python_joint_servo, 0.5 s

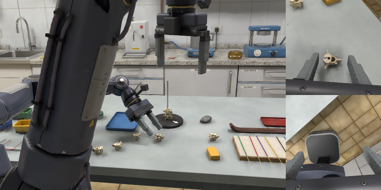R joints -28 16 -10 72 -16 98 17, 443 -183 365, 0 0 -100, 0 -100 0, 110. L joints 32 80 69 65 133 -60 -65, 630 62 48, 9 -73 -68, -99 -12 0, 53. Torso joints 526. Camera -86 -553 506, 69 65 -32, 68 -74 -3
right.servo_j([-0.483, 0.285, -0.175, 1.259, -0.287, 1.707, 0.288])
right.gripper.move(0.110)
left.servo_j([0.556, 1.394, 1.207, 1.128, 2.315, -1.049, -1.133])
left.gripper.move(0.053)
torso.move(0.526)

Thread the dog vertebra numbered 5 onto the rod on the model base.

left.servo_j([0.537, 1.450, 1.185, 1.100, 2.293, -1.025, -1.155])
left.gripper.move(0.014)
